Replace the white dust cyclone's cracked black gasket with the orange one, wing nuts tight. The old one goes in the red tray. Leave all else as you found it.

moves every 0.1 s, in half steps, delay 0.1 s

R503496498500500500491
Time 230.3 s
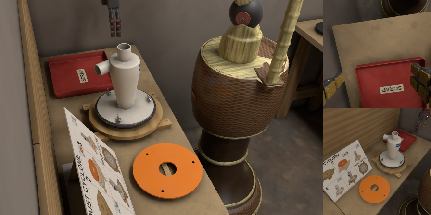C541 R458699615500600500525500403132e531560586

R509498488500494500500
R519500473500486500469
R535502452500476500500
R551502432501466502460
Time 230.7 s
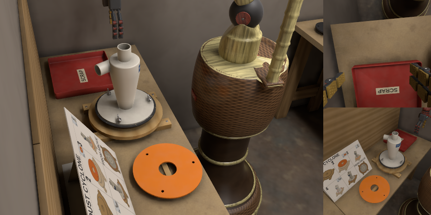C541 R461699611501600500532500405127e532559585

R558504416501458502460
R563506409500454500460
R563508409499452498460
R564508411497452499460
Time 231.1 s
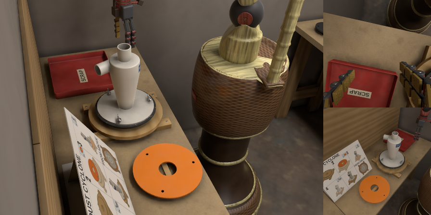C541 R473701593500600501560501420092e540553576

R564506411497452499460
R566506410499452498460
R568508409499452498460
R569510410497450499460
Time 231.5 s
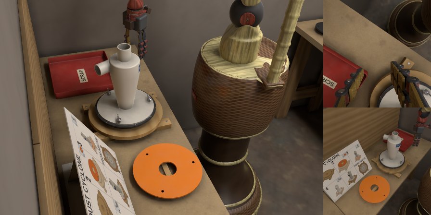C541 R487703573500600501585501447055e548550568

R572514415497450499460
R575516422497452499460
R579518425498452501467
R577522426498450504500
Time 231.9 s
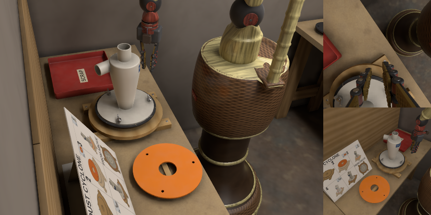C541 R503707555500600501598501482019e555548560

R565524419495448512500
R544526408492448523500
R518522411492456526500
R495516422494470522500
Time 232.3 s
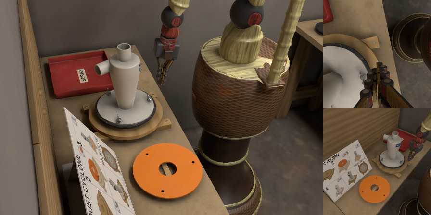C541 R515713536487599497597513520000e561548553

R480512429495480519500
R478510437495488515500
R480508454
R483506475
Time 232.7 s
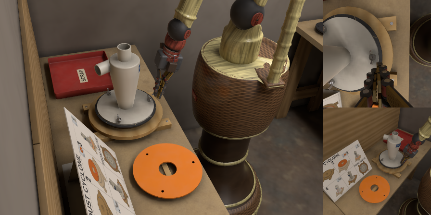C541 R510716522476597493591525533000e569555550

R491502492497500499500
hold
R504496502
hold
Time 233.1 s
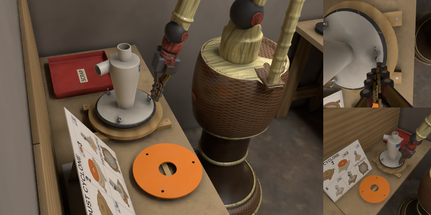C541 R508717520477597492591525533000e566556548

hold
hold
R499496503
R502494503
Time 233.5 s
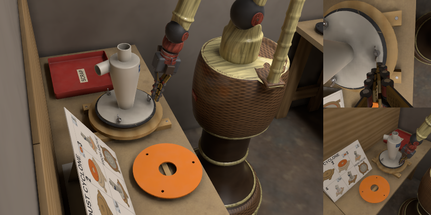C541 R509717520476597492591525532000e566556548

hold
hold
hold
R480502514
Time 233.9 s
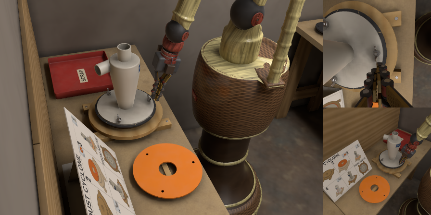C541 R509716520476597492591525532000e566556548

R458508524
R443518530500498500500
R442522531
R465526523
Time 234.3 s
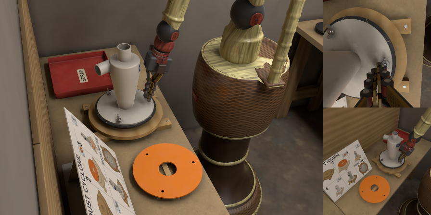C541 R499720525477597491591525533000e554555546

R490526506
R514512476
R531498453
R548494463
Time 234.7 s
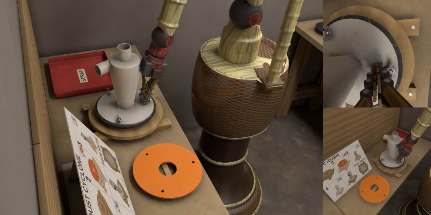C541 R498725522477597491591525533000e550561545

R558498492
R554500529
R544502558
R517500571
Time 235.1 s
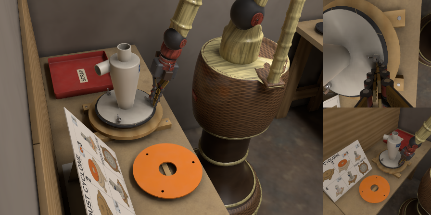C541 R508724522475597491591526533000e565563548

R486500568
R458500552
R440500532
R437496499
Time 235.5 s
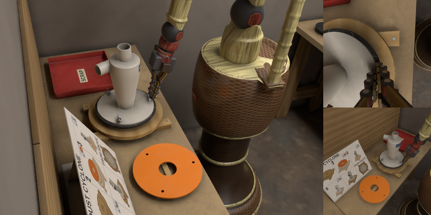C541 R504725535477597491591525533000e553558550

R447492468
R480492445
R513494435
R535494436
